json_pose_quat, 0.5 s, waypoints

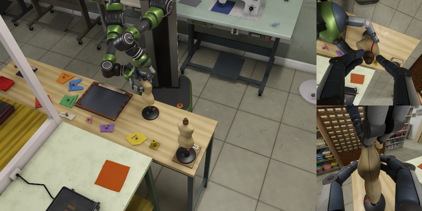R 688 -26 240, 65 74 -17, 75 -66 0, 43, tips 0 -32 145, 12 28 146, -12 28 146. L 694 -24 305, 0 0 -100, 18 98 0, 28, tips 0 24 145, 12 -19 147, -12 -22 146. Base. Camera 1709 183 1338, -62 -10 -78, -5 100 -8
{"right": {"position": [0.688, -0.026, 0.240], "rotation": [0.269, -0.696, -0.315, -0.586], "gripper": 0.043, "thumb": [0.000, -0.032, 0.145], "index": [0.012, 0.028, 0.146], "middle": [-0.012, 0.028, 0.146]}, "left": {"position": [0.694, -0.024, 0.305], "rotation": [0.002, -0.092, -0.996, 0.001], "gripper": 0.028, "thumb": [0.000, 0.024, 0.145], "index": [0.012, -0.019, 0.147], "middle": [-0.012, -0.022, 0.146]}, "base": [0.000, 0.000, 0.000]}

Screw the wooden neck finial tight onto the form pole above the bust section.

{"right": {"position": [0.688, -0.025, 0.239], "gripper": 0.028, "thumb": [0.000, 0.003, 0.131], "index": [0.012, 0.001, 0.137], "middle": [-0.012, 0.002, 0.137]}, "left": {"position": [0.693, -0.022, 0.306], "rotation": [0.003, -0.592, -0.806, 0.000], "gripper": 0.000, "thumb": [0.000, -0.008, 0.131], "index": [0.012, 0.006, 0.134], "middle": [-0.012, 0.004, 0.137]}}
